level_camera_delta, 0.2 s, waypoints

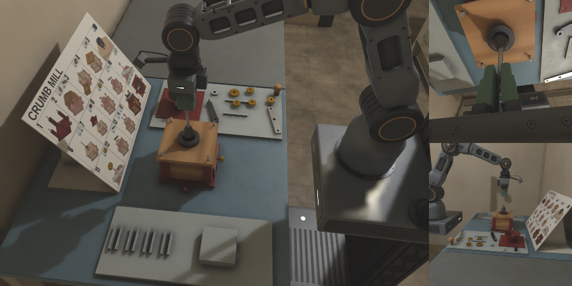R -55 548 580, 0 100 0, 12 0 99, 6. Base. Camera 782, 1 77 64, 100 -2 0

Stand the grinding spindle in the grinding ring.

R501501500500500500494 B500500500
